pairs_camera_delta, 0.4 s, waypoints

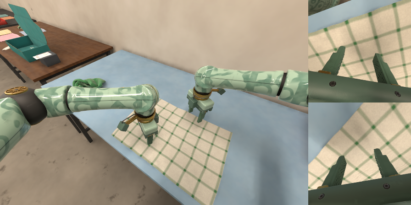R 193 58 602, 3 72 70, 40 63 -67, 57. L -31 133 526, -1 71 71, -40 -65 65, 57. Base. Head 0 45. Camera 545, 0 -71 -71

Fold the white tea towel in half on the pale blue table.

R: position x=-12 y=-24 z=+28 rotation rx=+0.0 ry=-11.5 rz=-11.3 grip=-7 | L: position x=+13 y=+28 z=-25 rotation rx=+0.0 ry=-11.1 rz=-11.2 grip=-7 | base forward=+0 left=+0 turn_left=+0.0
